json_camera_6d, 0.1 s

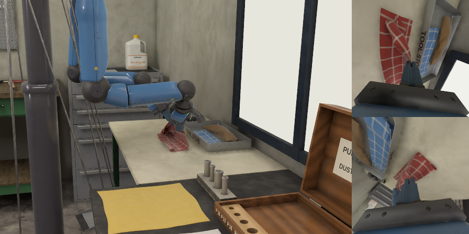R 15 44 1561, -9 63 77, -48 65 -59, 2. L -17 20 1682, 55 78 29, 81 -59 3, 2. Base. Camera 1289, 1 -97 -23
{"right": {"position": [0.015, 0.044, 1.561], "rotation": [0.870, 0.425, -0.249, -0.484, 0.646, -0.590], "gripper": 0.002}, "left": {"position": [-0.017, 0.020, 1.682], "rotation": [-0.196, -0.220, 0.955, 0.809, -0.587, 0.031], "gripper": 0.002}, "base": [0.000, 0.000, 0.000]}

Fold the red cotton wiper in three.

{"right": {"position": [0.015, 0.045, 1.559], "rotation": [0.870, 0.422, -0.254, -0.485, 0.641, -0.595], "gripper": 0.000}, "left": {"position": [-0.019, 0.018, 1.690], "rotation": [-0.207, -0.221, 0.953, 0.811, -0.584, 0.041], "gripper": 0.006}, "base": [0.000, 0.000, 0.000]}
